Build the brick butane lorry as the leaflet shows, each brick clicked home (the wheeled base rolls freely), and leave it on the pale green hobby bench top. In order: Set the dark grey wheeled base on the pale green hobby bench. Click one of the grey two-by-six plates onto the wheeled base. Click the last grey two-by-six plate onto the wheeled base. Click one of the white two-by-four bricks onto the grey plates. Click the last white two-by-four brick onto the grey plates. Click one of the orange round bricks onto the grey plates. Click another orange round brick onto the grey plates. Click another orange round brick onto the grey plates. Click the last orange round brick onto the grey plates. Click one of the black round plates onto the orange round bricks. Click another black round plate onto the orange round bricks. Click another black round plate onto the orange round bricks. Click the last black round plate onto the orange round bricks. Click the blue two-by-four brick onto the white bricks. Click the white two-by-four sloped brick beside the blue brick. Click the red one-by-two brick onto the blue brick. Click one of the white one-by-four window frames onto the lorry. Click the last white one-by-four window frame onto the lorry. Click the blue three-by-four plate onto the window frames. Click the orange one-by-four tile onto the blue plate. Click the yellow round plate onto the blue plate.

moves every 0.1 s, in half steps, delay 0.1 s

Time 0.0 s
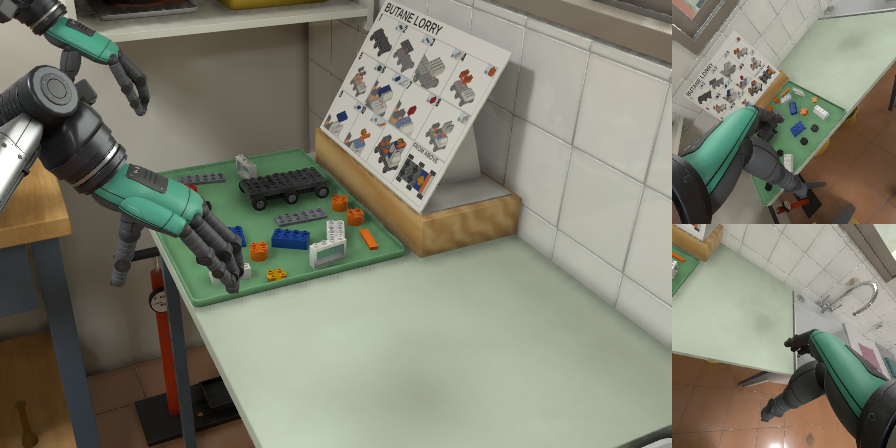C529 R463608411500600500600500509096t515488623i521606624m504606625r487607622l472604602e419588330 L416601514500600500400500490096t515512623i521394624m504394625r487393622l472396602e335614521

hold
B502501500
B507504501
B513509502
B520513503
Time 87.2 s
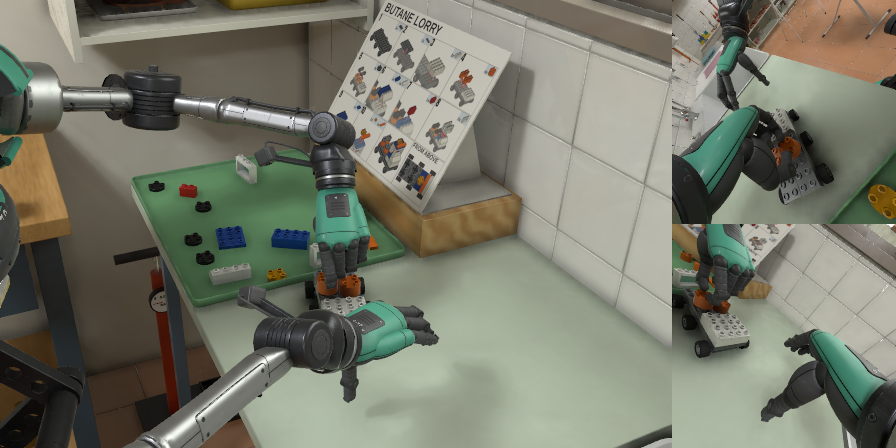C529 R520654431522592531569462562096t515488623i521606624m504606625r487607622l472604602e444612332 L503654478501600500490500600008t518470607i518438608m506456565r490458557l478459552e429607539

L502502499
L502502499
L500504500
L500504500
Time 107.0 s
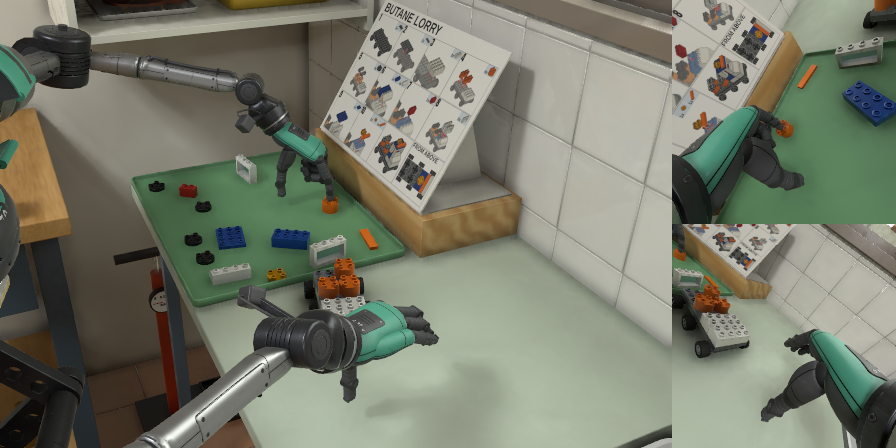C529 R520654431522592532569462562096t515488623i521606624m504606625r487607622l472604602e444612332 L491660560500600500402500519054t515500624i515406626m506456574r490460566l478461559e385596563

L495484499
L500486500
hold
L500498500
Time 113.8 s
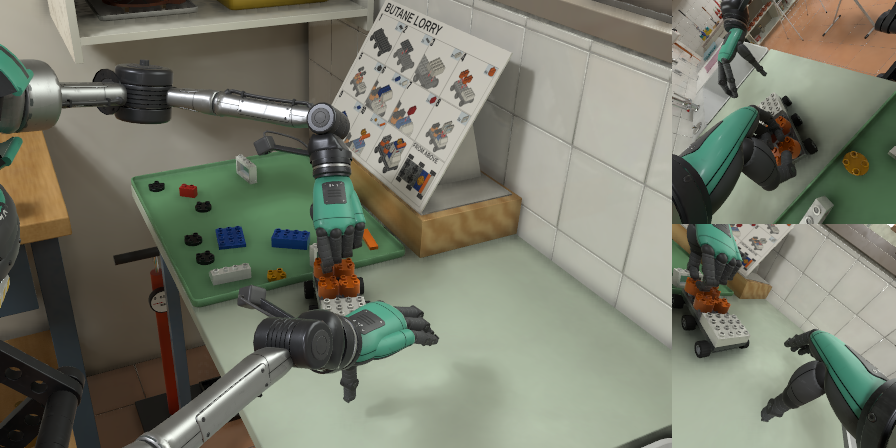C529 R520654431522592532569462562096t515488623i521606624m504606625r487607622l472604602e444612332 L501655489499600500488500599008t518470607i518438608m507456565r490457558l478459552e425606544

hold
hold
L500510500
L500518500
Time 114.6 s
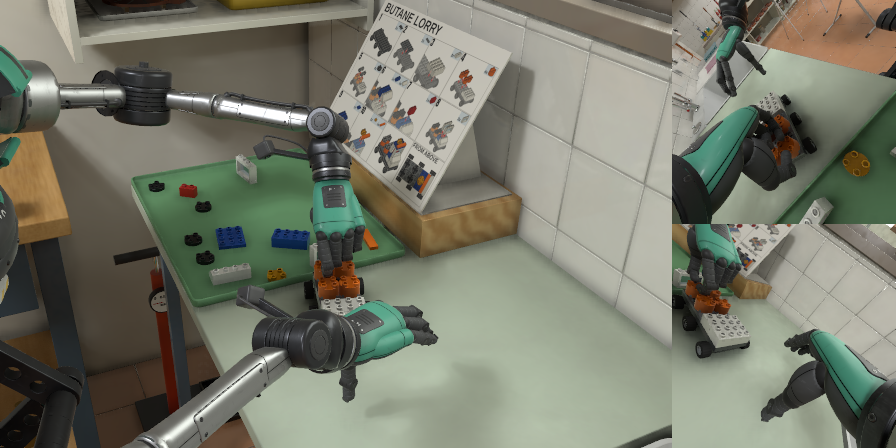C529 R520654431522592532569462562096t515488623i521606624m504606625r487607622l472604602e444612332 L501656489500600499487501599008t518469606i518438607m507456565r490457558l478459552e425607543

L499520503508500502500
L499520503508500502500
L499520503507500503500
hold
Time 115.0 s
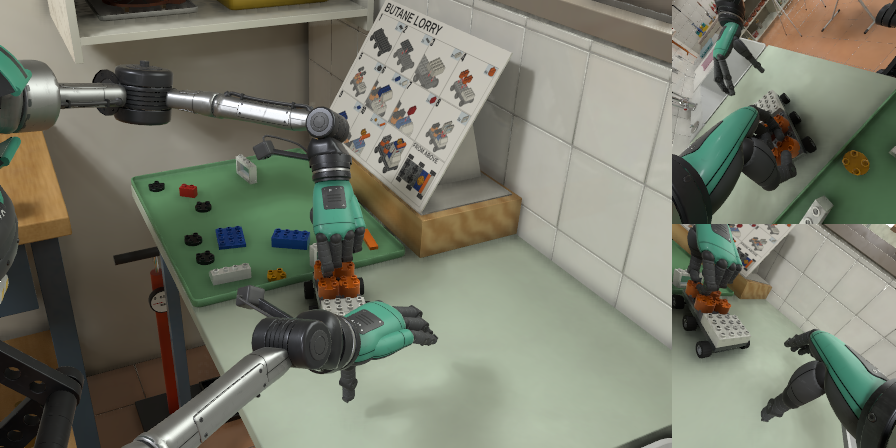C529 R520654431522592532569462562096t515488623i521606624m504606625r487607622l472604602e444612332 L501657489500600503487497599008t518470606i519438606m507456565r490457558l478459552e426606543

L499514503498500501500
L499506503496500500500
L499502503496500500500
L499500503496500500500
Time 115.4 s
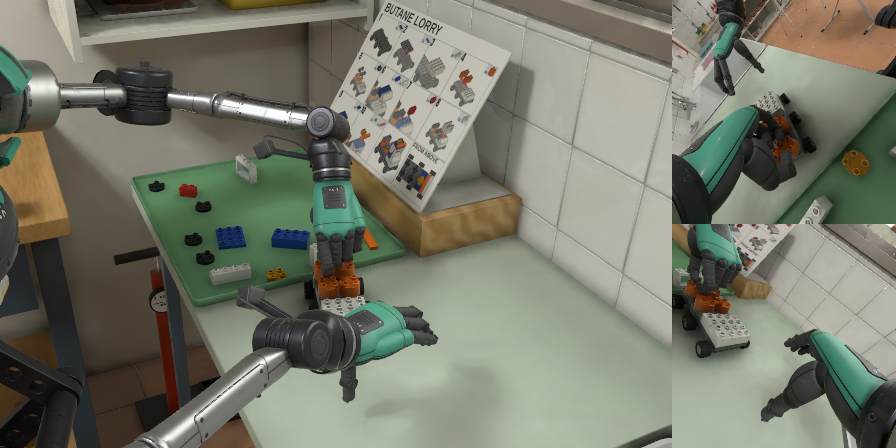C529 R520654431522592532569462562096t515488623i521606624m504606625r487607622l472604602e444612332 L501656489499600502487498599008t518470607i518438607m507456565r490457558l478459552e425606543

hold
hold
hold
Lt500498498
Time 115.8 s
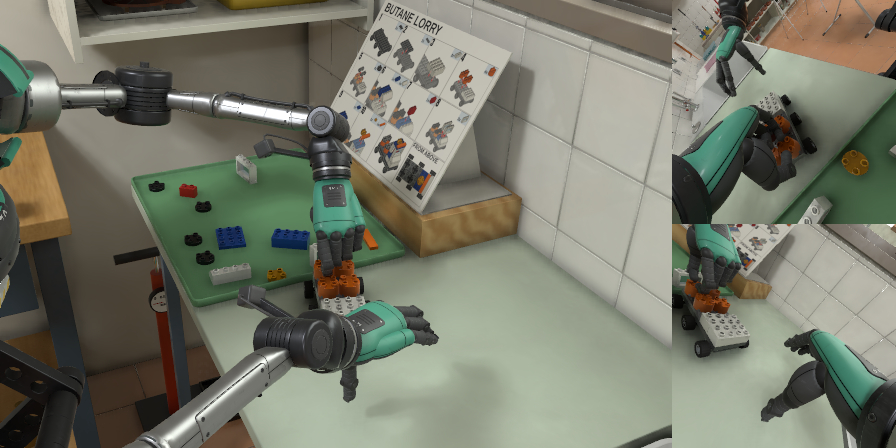C529 R520654431522592532569462562096t515488623i521606624m504606625r487607622l472604602e444612332 L501656489499600500487500599008t518470607i518438608m507456565r490457558l478459552e425607544

L500500500t500499499i500502499
L500498500t500500501i500501500
Lt500501500i500499500
L500496500t500502500i500498500
L497488502t500503501i500497500
L493472504t499505500i499494500m500501503r500500502l500500502e493486509
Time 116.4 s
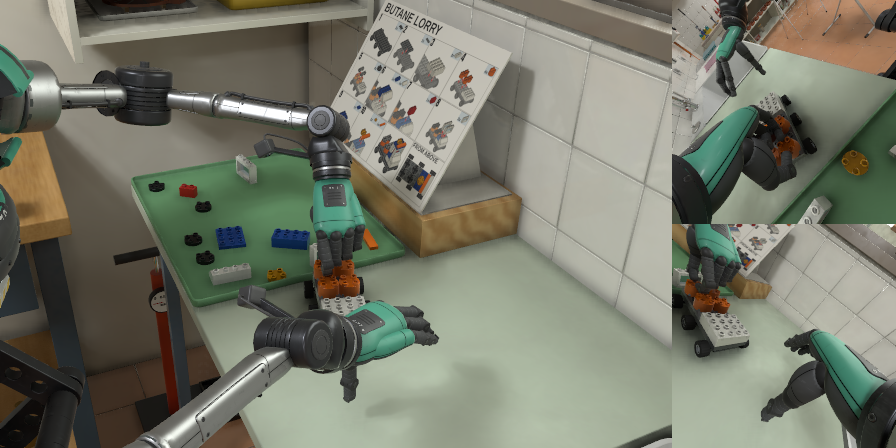C529 R520654431522592532569462562096t515488623i521606624m504606625r487607622l472604602e444612332 L501656489499600500487500599010t518471607i518437608m507456565r490457558l478459552e425606544

L477468512499494498500t499505499i499494500m500501505r500502503l500500503e476480526
L450482525499486498500t499503499i499495500m500500506r500501503l501502505
L422502537500480500500m500500505l500501503
L412510543500478500500m500500504r500500502
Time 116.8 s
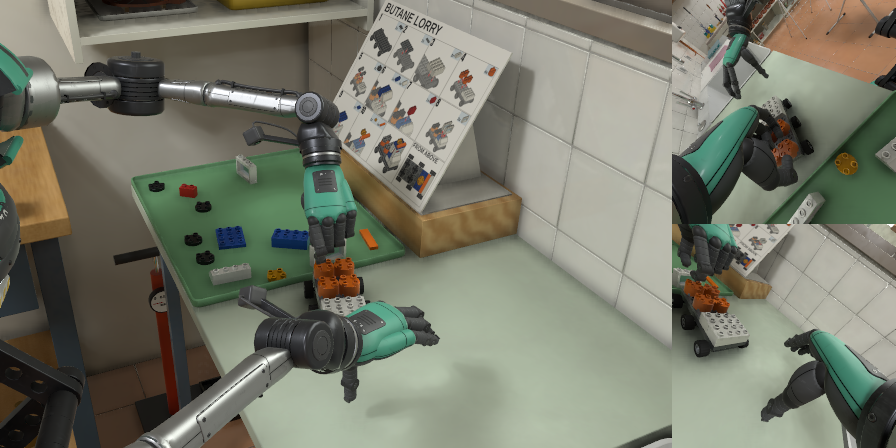C529 R521654431522592532569462562096t515488623i521606624m504606625r487607622l472604602e444612332 L494651493500600500481500598018t517476607i517430608m507456571r490459561l478460556e414603552

L408514545500476500500r500500502l500500502
L407518544500476500500
L409518543500478500500r500500502
L409518543498478501500r500500502
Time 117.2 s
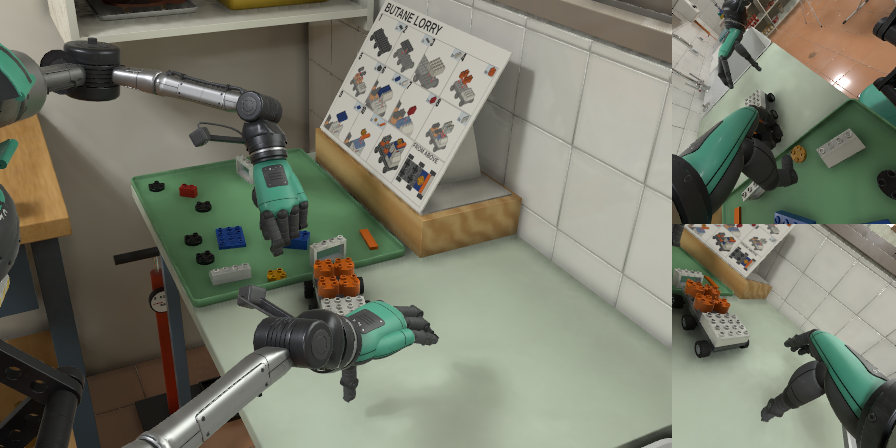C529 R520654431522592532569462562096t515488623i521606624m504606625r487607622l472604602e444612332 L475655502501600500464500593018t517476607i517430608m507457574r490459563l478460558e391599562

L412520543498478501500l501501501
L413522542501478502500r500501501
L426524537501482502500r500501501
L444528527501486502500
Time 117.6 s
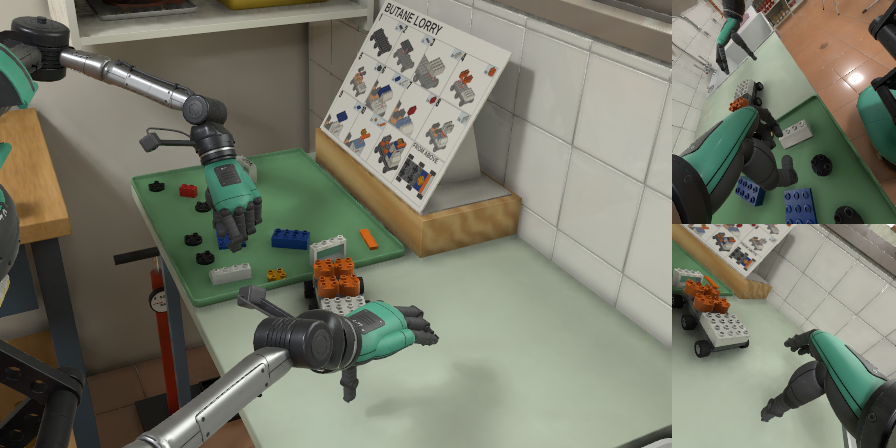C529 R520654431522592532569462562096t515488623i521606624m504606625r487607622l472604602e444612332 L457659511500600500450500586018t517476607i517430608m507457574r490459565l479461560e370590563

L467532515500492500500
L486532508
L498524504
L500512500
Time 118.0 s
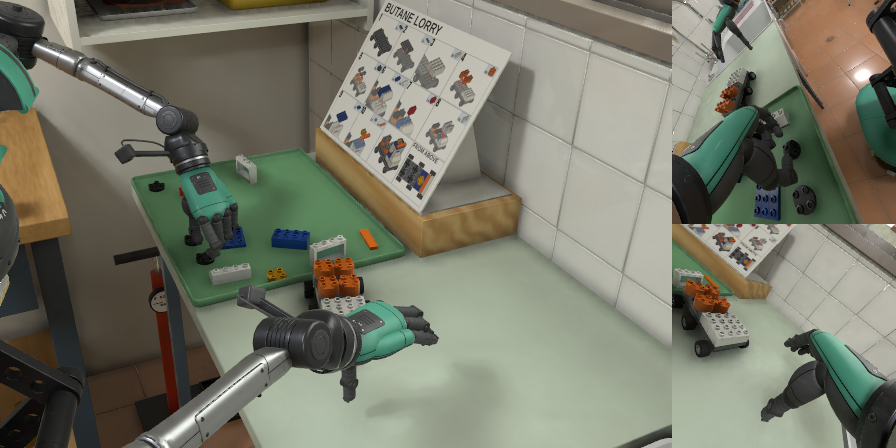C529 R520654431522592532569462562096t515488623i521606624m504606625r487607622l472604602e444612332 L451665513501600500445500584018t517476607i517430608m507457574r490460566l479461560e367588563

hold
hold
hold
L500504500t501495500i501505500
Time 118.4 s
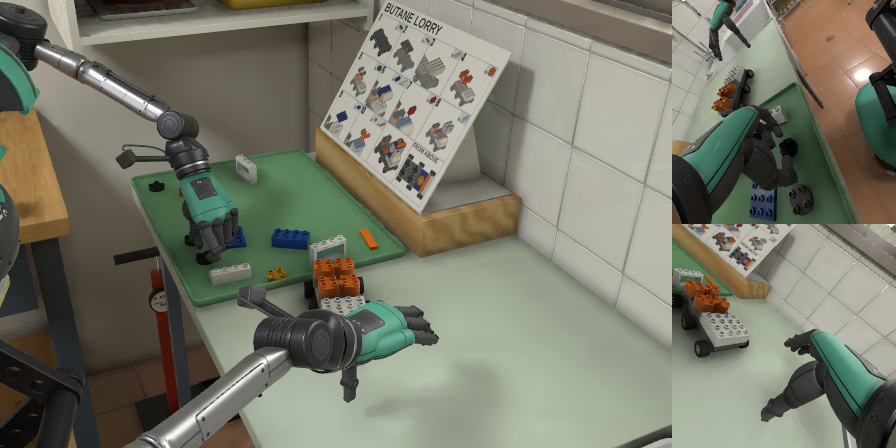C529 R520654431522592532569462562096t515488623i521606624m504606625r487607622l472604602e444612332 L451666513500600500445500584018t517476607i517430608m507457574r490460566l479461560e367588563

L497510499501498502500
Li500505500
Li500505500
L500500500t500499500i500505500
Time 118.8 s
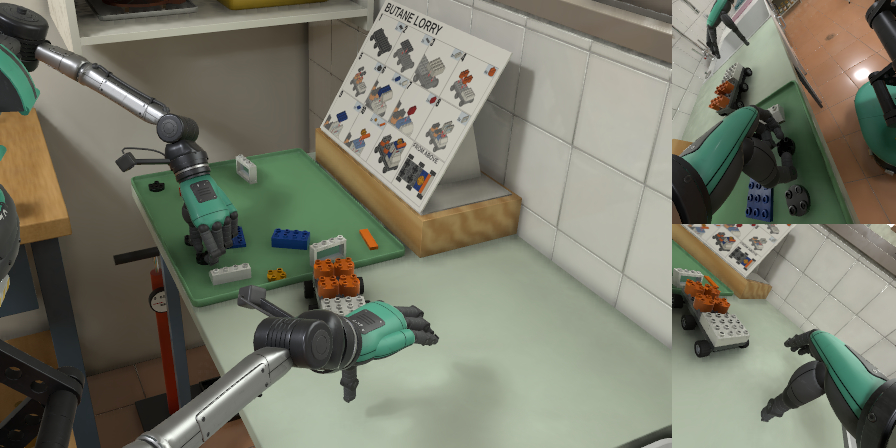C529 R520654431522592531569462562096t515488623i521606624m504606625r487607622l472604602e444612332 L450668513500600500445499583011t518472607i518435608m507457574r490460566l479461560e368588563

Lt500498500i501505500
Lt500497500i501505500
Lt500499499i500502499
Lt500497497i500504497m500500497r500500497l500500497
